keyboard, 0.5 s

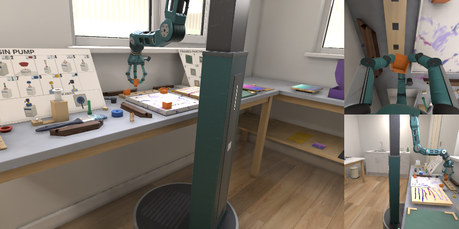R -195 231 1310, 0 100 0, 25 0 -97, 33, tips 0 -25 152, 22 13 152, -21 12 151. Base. Camera 1086, 1 31 95, 100 -5 0

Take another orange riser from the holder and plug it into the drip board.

> d3 f1 s35 e28 x15 thumb 0 1 0 index -2 -2 -1 middle 3 -2 -1
